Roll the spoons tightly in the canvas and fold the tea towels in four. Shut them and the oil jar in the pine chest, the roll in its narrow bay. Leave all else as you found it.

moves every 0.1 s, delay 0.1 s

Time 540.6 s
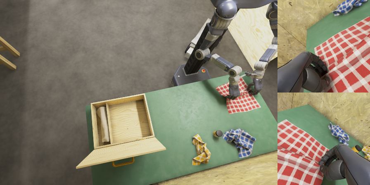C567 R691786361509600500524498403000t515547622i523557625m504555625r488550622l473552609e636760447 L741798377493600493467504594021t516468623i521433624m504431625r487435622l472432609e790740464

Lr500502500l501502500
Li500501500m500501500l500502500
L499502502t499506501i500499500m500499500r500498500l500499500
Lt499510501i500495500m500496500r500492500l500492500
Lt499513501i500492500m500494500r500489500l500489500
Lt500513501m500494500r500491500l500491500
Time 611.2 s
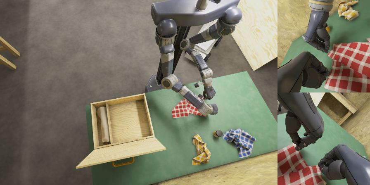C567 R639789333503600506596495528000t514547622i523552626m503547624r487551622l472553609e557740370 L637789357500600497447503585000t514451620i524453625m503453624r487449622l472447610e600745456

R500495499t499485502i501512502m498512502r500509500l500507500 L497501500499500501500t496521502i503482504m498485503r500488500l500488500
R500496500t500489502i500508501m500508501r500507500l500506500 L497501501499499501500t497514501i500489502m499492501r500494500l500494500
R501496500t500492501i499507500m500508501r500505500l500507500 L497501501t500514501i500487501m500488501r500493500l500491500
R501495500t501495500m500506500r500505500l500506500 L497501501499499500500t501504501i499492500m501496500l501496500
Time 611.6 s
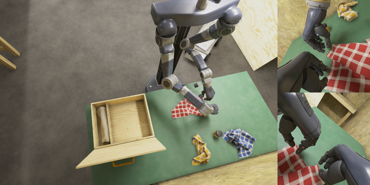C567 R639787332503600506596495528011t513534623i524561628m502558626r487558622l472560609e557739369 L636789356500600495447504585013t510468621i526441628m501440626r487440622l472438610e600745456

R500495500t501496501i499504499m501505500r500505500l500506500 L498501501t502510502i499487500m500489500r500491500l500489500
R500496499t501496500i499504499m501504499r500506500l500505500 L497501501499500501500t502501501i499493498m501497499r500495500l500496500
R500496499t501496500i499504499m501504499r500505500l500504500 L497501501499500501500t502508501i499489497m501490499r500489500l500490499
R500495500t500496500i499504499m501505499r500505500l500504500 L497501501499499500500t502500501i498497498m501499500r500497500l500498499
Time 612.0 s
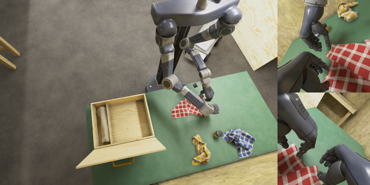C567 R640785331503600506596495528021t514528624i522565626m503565626r487564622l472567609e557739369 L634790356499600494446504584030t512477623i524432628m502431626r487432622l472429610e599744457

R500495500t501497501r500504500l500504500 L497501501499499500500t501509501i498490499m501491500r500490500l500491500
R500496499t500496501i500504500m501504500r500504500l500504500 L497502501t501504501i499496500m501496500r500495500l500496500
R500496499 L498503501499500500500t501508500i499492499m501492499r500492500l500492500
R501496500t500496500i500504500m500503500r500504500l500504500 L498504500t501503500i500497500m500497500r500497500l500497500
